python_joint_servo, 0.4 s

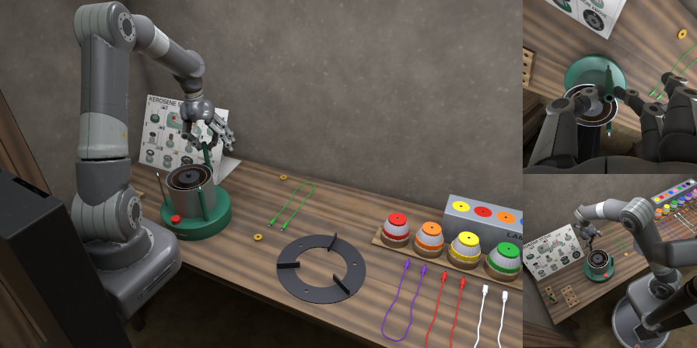R joints -30 29 -9 100 -12 60 63, 572 213 1048, 1 -2 -100, 52 -85 2, 11, tips 0 -20 175, 30 95 176, 0 15 177, -30 94 176. Torso joints 834. Base. Camera -260 -678 1764, 64 50 -58, 57 -82 -8
arm.servo_j([-0.524, 0.511, -0.152, 1.741, -0.215, 1.045, 1.091])
arm.gripper.move(0.011)
arm.move_thumb(0.000, -0.020, 0.175)
arm.move_index(0.030, 0.095, 0.176)
arm.move_middle(0.000, 0.015, 0.177)
arm.move_ring(-0.030, 0.094, 0.176)
torso.move(0.834)
base.move(0.000, 0.000, 0.000)

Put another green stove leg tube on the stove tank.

arm.servo_j([-0.519, 0.571, -0.144, 1.768, -0.171, 0.936, 1.119])
arm.gripper.move(0.000)
arm.move_thumb(0.000, -0.008, 0.171)
arm.move_middle(0.000, -0.003, 0.170)
